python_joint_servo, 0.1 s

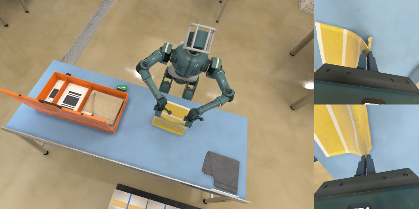R joints 107 24 -116 81 -71 75 -37, 529 -125 174, 0 0 -100, 100 -4 0, 4. L joints 104 23 -111 77 107 -78 -43, 541 121 173, 0 0 -100, 100 -4 0, 6. Torso joints 399. Base. Camera 1257 -141 1599, -50 -1 -87, -26 96 14
right.servo_j([1.873, 0.419, -2.016, 1.412, -1.241, 1.313, -0.642])
right.gripper.move(0.004)
left.servo_j([1.817, 0.405, -1.944, 1.346, 1.859, -1.357, -0.745])
left.gripper.move(0.006)
torso.move(0.399)
base.move(0.000, 0.000, 0.000)

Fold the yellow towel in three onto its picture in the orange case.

right.servo_j([1.943, 0.444, -1.983, 1.448, -1.205, 1.382, -0.639])
right.gripper.move(0.002)
left.servo_j([1.885, 0.423, -1.912, 1.382, 1.897, -1.425, -0.727])
left.gripper.move(0.007)
